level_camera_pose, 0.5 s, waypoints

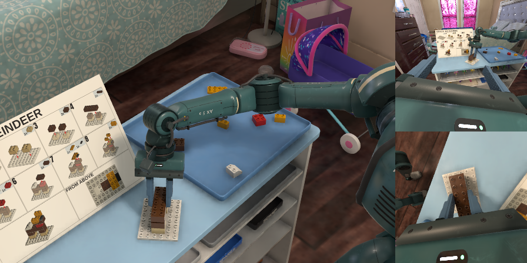R -73 970 884, -2 96 -29, -100 0 5, 30. L 128 773 447, -61 7 79, 77 24 58, 110. Base. Camera 1039, 1 65 76, 100 -2 0
R482743471498596471400500505030 L532693362439507579577524558110 B500500500

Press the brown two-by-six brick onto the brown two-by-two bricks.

R482748471498595470400500505000 B499500500
